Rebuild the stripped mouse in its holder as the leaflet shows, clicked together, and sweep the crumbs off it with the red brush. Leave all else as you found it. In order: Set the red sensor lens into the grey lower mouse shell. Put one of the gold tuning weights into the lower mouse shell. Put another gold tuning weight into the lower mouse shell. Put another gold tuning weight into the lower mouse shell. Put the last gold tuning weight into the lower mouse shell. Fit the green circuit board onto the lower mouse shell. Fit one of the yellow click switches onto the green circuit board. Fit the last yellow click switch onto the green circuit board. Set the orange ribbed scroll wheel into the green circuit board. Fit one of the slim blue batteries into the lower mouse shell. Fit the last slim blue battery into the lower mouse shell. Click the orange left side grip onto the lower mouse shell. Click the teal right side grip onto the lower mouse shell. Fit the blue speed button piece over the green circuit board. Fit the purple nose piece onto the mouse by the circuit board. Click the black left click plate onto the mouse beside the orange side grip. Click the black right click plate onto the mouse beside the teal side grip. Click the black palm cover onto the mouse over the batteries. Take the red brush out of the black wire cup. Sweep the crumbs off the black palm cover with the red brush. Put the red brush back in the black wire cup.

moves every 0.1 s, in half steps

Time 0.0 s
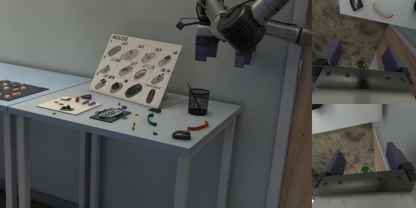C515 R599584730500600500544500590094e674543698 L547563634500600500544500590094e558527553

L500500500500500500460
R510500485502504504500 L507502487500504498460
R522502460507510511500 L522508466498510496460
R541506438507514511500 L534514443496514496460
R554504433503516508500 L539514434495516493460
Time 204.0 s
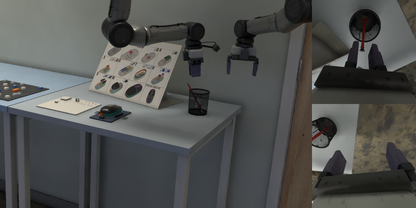C515 R592588699500600500600500492094e623514629 L546593706513599502515500401026e467548670

hold
hold
L502520496500492498500
L503540494500488496500
L501546494500492498500
L500540498
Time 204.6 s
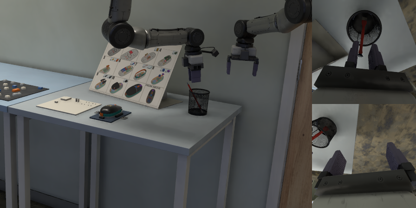C515 R592588699500600500600500492094e623514629 L547599706514599503520500402026e468549667

L500534500
L500528500
L500520500
L500512500
hold
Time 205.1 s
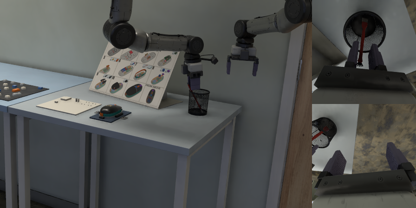C515 R592588699500600500600500492094e623514629 L547607706514599503521500402026e469549667

hold
L500500500500498500474
hold
L500502500
hold
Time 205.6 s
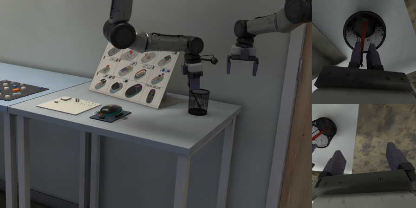C515 R592588699500600500600500492094e623514629 L547607706514599503522500402012e469549666

hold
hold
hold
hold
L500480500
L500458500
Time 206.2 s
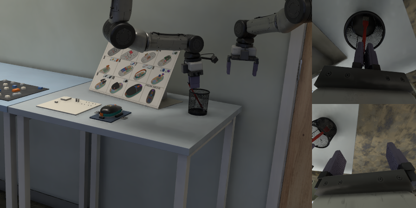C515 R592588699500600500600500492094e623514629 L547604706514599503522500402008e469549666

L500440500
L500430500
L500426500
L498426500
L492428499500502500500e492494515
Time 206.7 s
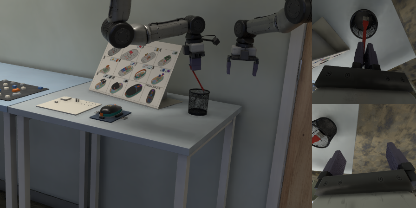C515 R592588699500600500600500492094e623514629 L546585705514599503521500402008e467549668

L482436496500504500500e482494514
L451462487498508502500
L424486476498512502500
L407496470500514504500
L405500471500514504500
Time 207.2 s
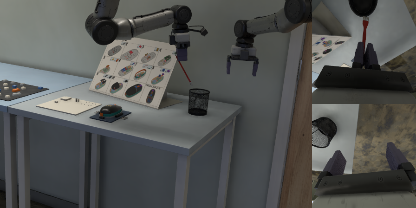C515 R592588699500600500600500492094e623514629 L529577700512599502512500401008e452546666

L407506472500514504500
L405510471500514504500
L401518471500516502500
L395524470500516502500
L391526468500516504500
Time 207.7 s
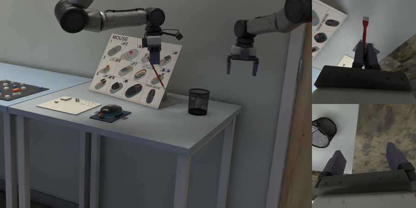C515 R592588699500600500600500492094e623514629 L501582691510600500497500400008e426535656

L391526466500518504500
L391526466500518504500
L391526468500516504500
L393526468502516504500
L399524471502516504500
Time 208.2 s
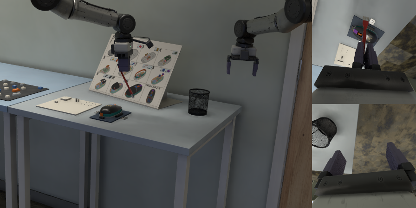C515 R592588699500600500600500492094e623514629 L471589682506600499481500402008e405516644

L418518475500512502500
L441512484500508502500
L471506491
L492502497
hold
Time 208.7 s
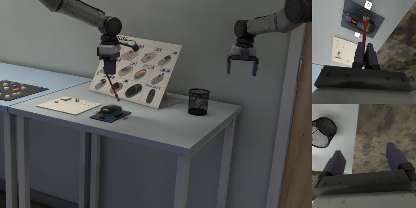C515 R592588699500600500600500492094e623514629 L461591679505600499476500403008e399507639

hold
hold
L496516502
L488530503
L477532506
L467526508
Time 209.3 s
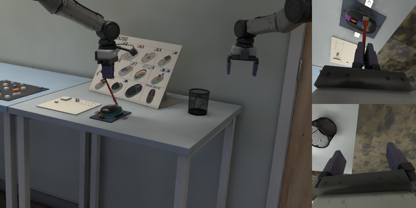C515 R592588699500600500600500492094e623514629 L458596679505600498476500403008e399508639

L459514512
L454504513
L452502513
L454502513
L475484505
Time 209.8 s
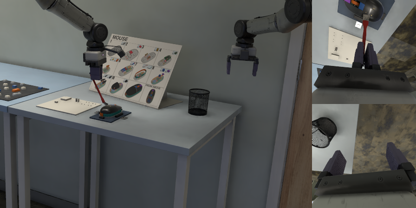C515 R592588699500600500600500492094e623514629 L446598682505600498476500403008e396503639

L500468496
L540474484
L567492475
L567508477
L542514484
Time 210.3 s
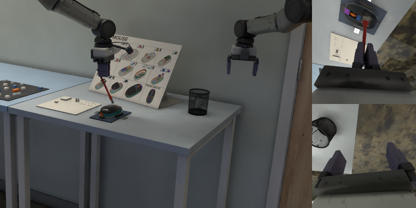C515 R592588699500600500600500492094e623514629 L456594679505600499476500403008e398505638

L502518496
L473520505
L457512511
L454504513
L452502513
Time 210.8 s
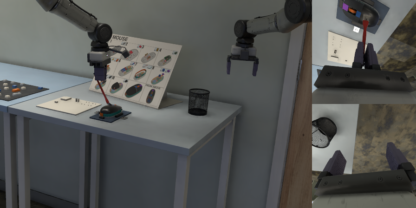C515 R592588699500600500600500492094e623514629 L452598679505600499476500403008e397504638

L455500511
L477484506
L508468497
L544476483
L569494473
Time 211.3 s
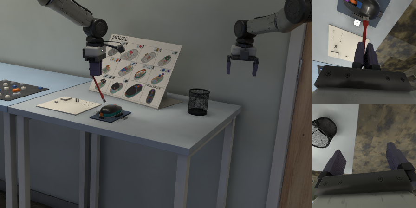C515 R592588699500600500600500492094e623514629 L449593679505600499476500403008e395501637

L565508477
L536516486
L498520498
L473518507
L459510512
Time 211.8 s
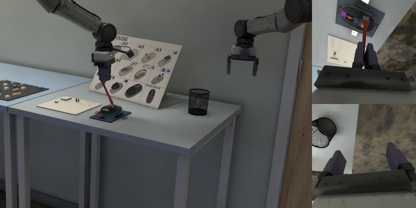C515 R592587699500600500600500492094e623514629 L455597677505600499476500403008e398506637

L452504513
L450502513
L454498513
L479480512
L509460511e489482507
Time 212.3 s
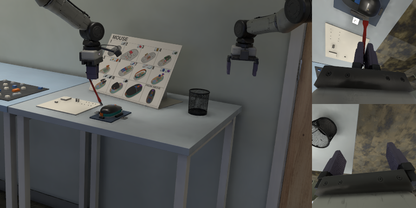C515 R592588699500600500600500492094e623514629 L444596680505600499476500403008e395500637

L547460515
L570470520
L572478518
L555482512
L527490507
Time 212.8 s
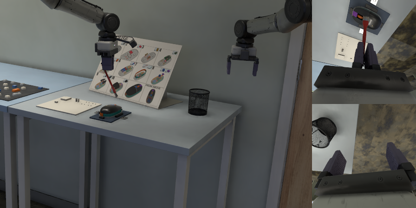C515 R592588699500600500600500492094e623514629 L459588685505600499476500403008e397506642

L510498503
hold
hold
hold
L492510485
L485520472
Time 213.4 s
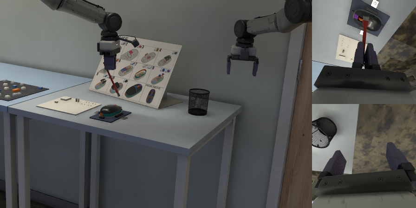C515 R592588699500600500600500492094e623514629 L460588685505600499476500403008e398506642

L478528463500502500500
L474530465
L472532479
L468532497
L463522508
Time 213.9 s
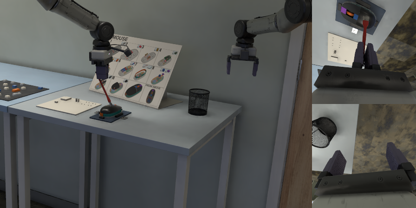C515 R592588699500600500600500492094e623514629 L453597677505600499475500403008e397504638

L459512512
L457500511
L462490512
L489474511
L521462512
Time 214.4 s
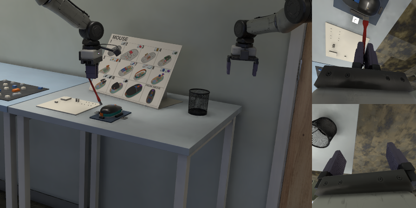C515 R592588699500600500600500492094e623514629 L443596680505600498475500403008e394499637

L553462516
L572472518
L569480518
L553484512
L528492505
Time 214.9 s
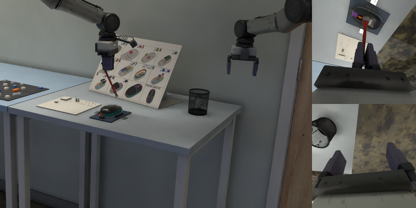C515 R592587699500600500600500492094e623514629 L458588684505600499475500403008e398506642

L508498501
L500500500
hold
hold
hold
L491508489
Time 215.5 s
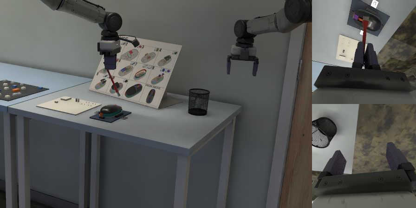C515 R592588699500600500600500492094e623514629 L460587685505600499475500403008e398507642

L482516480
L475522469
L473526469
L476526477
L481524488
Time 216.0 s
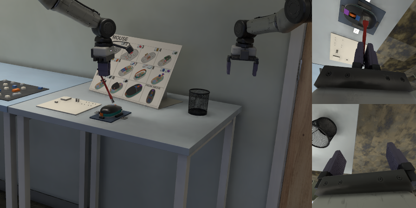C515 R592588699500600500600500492094e623514629 L455593678505600498475500403008e397504638

L486520496
L490518501
L494512501
hold
hold
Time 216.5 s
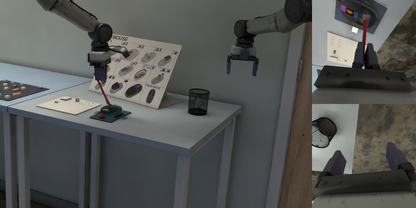C515 R592588699500600500600500492094e623514629 L452597678505600499475500403008e397504637

hold
hold
L490500503
L481500506
L475500507
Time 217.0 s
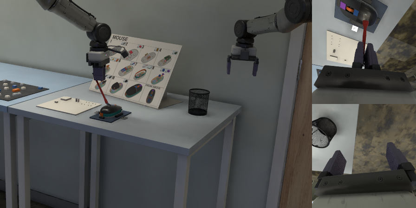C515 R592588699500600500600500492094e623514629 L450597678505600498475500403008e396503637

L475500507
L473502507
L471500507
L473494507
L481486508
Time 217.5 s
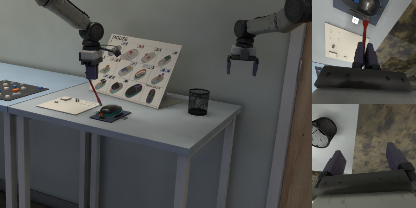C515 R592588699500600500600500492094e623514629 L443597680505600498475500403008e394499637

L501476508
L527468509
L557470512
L579474517
L575480514e517538530
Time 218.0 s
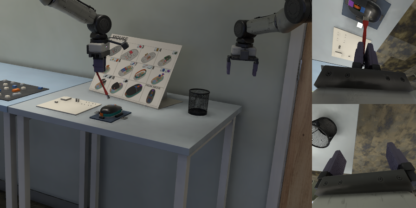C515 R592588699500600500600500492094e623514629 L453589683505600499475500403008e396502640

L555486510
L527492507
L510496501
hold
L500500500
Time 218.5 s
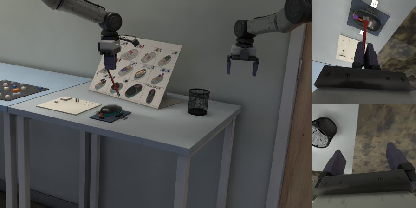C515 R592588699500600500600500492094e623514629 L460587685505600499475500403008e398506643

hold
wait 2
L499506494503500512500
L500512486507500525500
L502518478512500540500
L501522474514500552500
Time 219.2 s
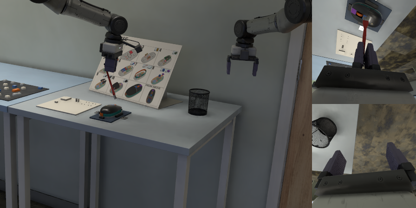C515 R592588699500600500600500492094e623514629 L460590682487599503475500403008e401512643

L501522472514500556500
L501520472514500554500
L503518476513500548500
L506516481510500537500
L514518485506500521500
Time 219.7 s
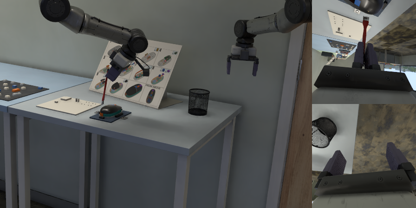C515 R592587699500600500600500492094e623514629 L461595675445582514475500403008e415527643

L521520488503500508500
L525514491
L529506491
L531500491
L531500491
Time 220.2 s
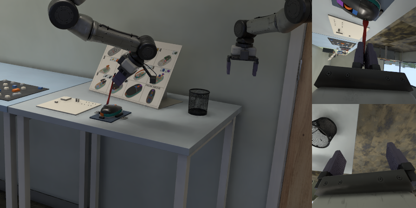C515 R592588699500600500600500492094e623514629 L468598673441579515475500403008e422533643

L529498493
L525492493499498494500
L512480497496498485500
L497468506493500475500
L478472522490502463500
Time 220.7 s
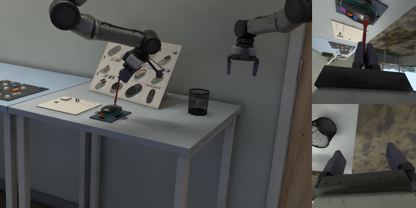C515 R592588699500600500600500492094e623514629 L473593672450586513476500403008e421532642

L464480534487500452500
L457482544484500446500
L457482548484500444500
L461482542487500450500
L470486531492500461500
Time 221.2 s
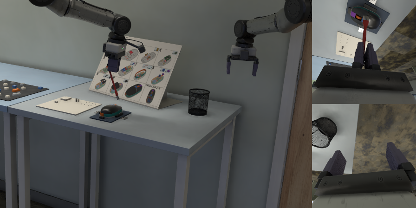C515 R592588699500600500600500492094e623514629 L462588683495600500475499403008e401511642

L486492517496500477500
L495498506
hold
hold
hold
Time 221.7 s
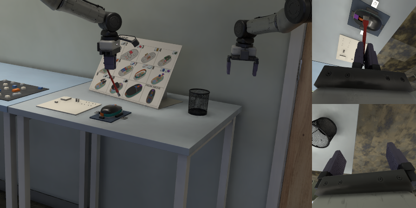C515 R592588699500600500600500492094e623514629 L460587685505600499475500403008e398507642

L518498504498496500500e504510515
L539494508498494500500
L565488515500490498500
L581486517500488498500
L588486520500488498500
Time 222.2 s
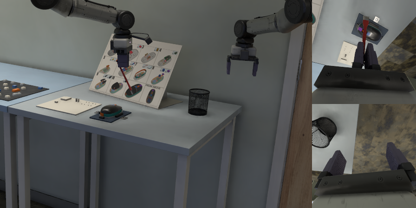C515 R592588699500600500600500492094e623514629 L475585688506600499483500401008e404515647

L592484520498486496500
L592484520498486496500
L590484520500486498500
L590484520500486498500
L590484520500486496500
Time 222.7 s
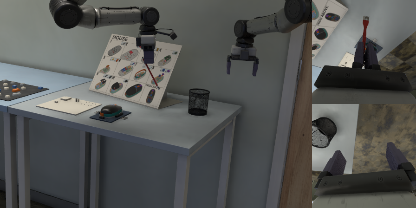C515 R592588699500600500600500492094e623514629 L501580694509600499497500400008e421532658

L592484522500486496500
L592484520500486498500
L592488520500486498500
L592492522500486496500
L598498523500486496500
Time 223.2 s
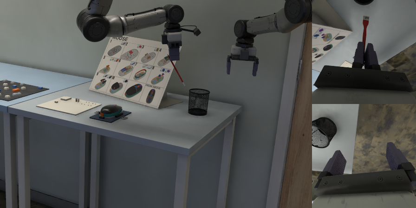C515 R592588699500600500600500492094e623514629 L526577701512599501510500401008e444543667

L602502523500484496500
L594504520500486496500
L576508518500488498500
L549524511500492498500
L524542505
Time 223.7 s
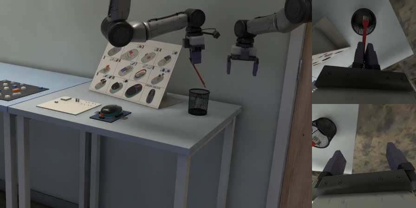C515 R592587699500600500600500492094e623514629 L546581706514599502521499402008e466548671

L504556500
L500562500
L500568500
L498570500
L498564500
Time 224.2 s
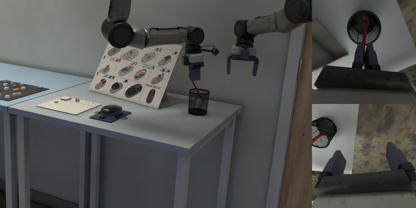C515 R592588699500600500600500492094e623514629 L547598706514599502521499402008e467548669

L498554500
L500538500
L500524500
L500512500
hold
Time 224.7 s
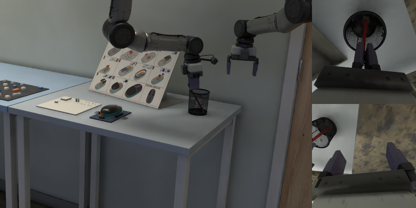C515 R592588699500600500600500492094e623514629 L547607706514599503521500402008e468549668

hold
L500498500500500500518
hold
L500500500
hold
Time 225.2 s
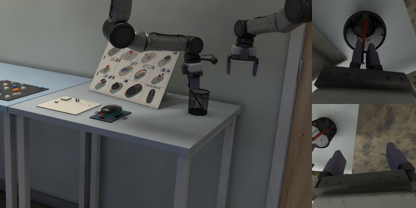C515 R592588699500600500600500492094e623514629 L547607706514599503521500402018e468549668

hold
hold
L500498500
L500484500
L500468500
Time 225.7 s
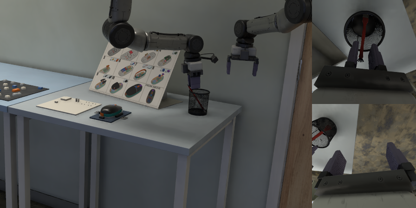C515 R592588699500600500600500492094e623514629 L547605706514599503521500402026e468549668

L500454500
L500444500
L500440500
L500440500e495496513
L500446500
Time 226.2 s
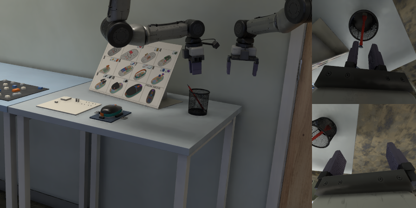C515 R592588699500600500600500492094e623514629 L547589705514599503521500402026e466548670

L500456502
L500476500
L500492500
hold
hold
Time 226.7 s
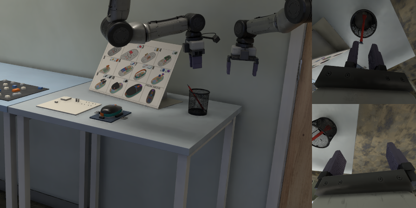C515 R592588699500600500600500492094e623514629 L546584706514599503521500402026e466548671

hold
hold
hold
hold
hold
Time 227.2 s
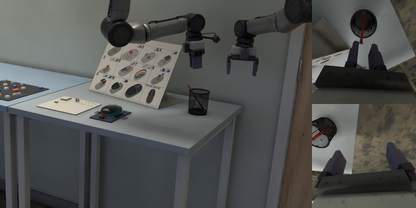C515 R592588699500600500600500492094e623514629 L546584706514599503521500402026e466548671

done
